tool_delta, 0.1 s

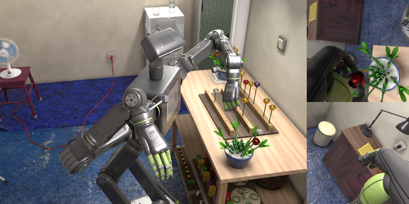R 4 715 766, -1 100 0, 57 0 -82, 96, tips 15 -12 123, 21 106 124, 4 106 125, -13 107 122, -28 104 102. L 370 855 1288, 40 92 3, 53 -26 81, 15, tips 17 -24 107, 17 -65 108, 6 -43 73, -10 -40 65, -21 -39 59. Base. Camera 1149, -1 53 85, 100 2 0

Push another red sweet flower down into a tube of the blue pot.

R500500500500500500500t500500500 L513449502498497514499t500500500i500502499m500500500l500500500
